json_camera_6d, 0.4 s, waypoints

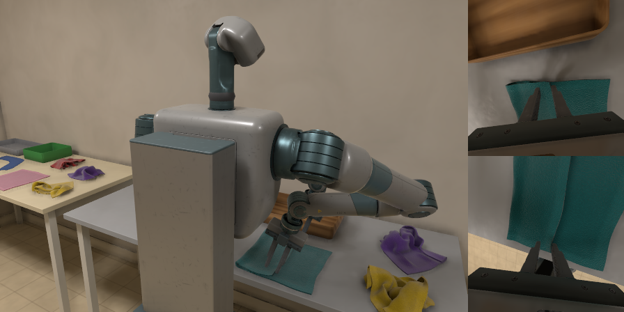R 135 380 1163, -27 87 40, 85 41 -33, 30. L 250 322 1361, -26 88 40, 83 42 -37, 30. Base. Camera 1532, 1 -96 -28
{"right": {"position": [0.135, 0.380, 1.163], "rotation": [0.451, -0.256, 0.855, 0.851, 0.413, -0.325], "gripper": 0.030}, "left": {"position": [0.250, 0.322, 1.361], "rotation": [0.492, -0.236, 0.838, 0.830, 0.417, -0.370], "gripper": 0.030}, "base": [0.000, 0.000, 0.000]}

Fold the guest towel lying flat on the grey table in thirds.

{"right": {"position": [0.135, 0.323, 1.147], "rotation": [0.451, -0.256, 0.855, 0.851, 0.413, -0.325], "gripper": 0.030}, "left": {"position": [0.251, 0.265, 1.344], "rotation": [0.492, -0.236, 0.838, 0.830, 0.417, -0.370], "gripper": 0.030}, "base": [0.000, 0.000, 0.000]}
